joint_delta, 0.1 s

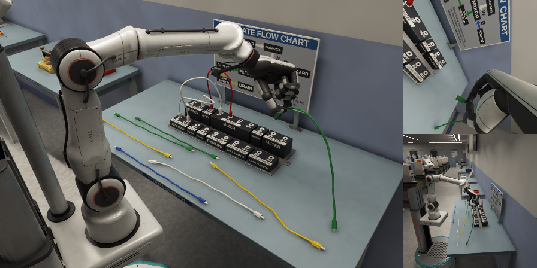R joints 4 -2 102 -48 50 -24, 626 -157 296, 0 -65 -76, 98 15 -13, 0, tips 25 58 154, 28 75 157, 9 65 89, -14 62 79, -31 60 72. Torso joints 455. Base. Camera -60 -737 836, 44 69 -57, 82 -57 -5

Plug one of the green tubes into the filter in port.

R442526551362427655501t502517491i502483489m500500500r500500499l500501499 B500500500
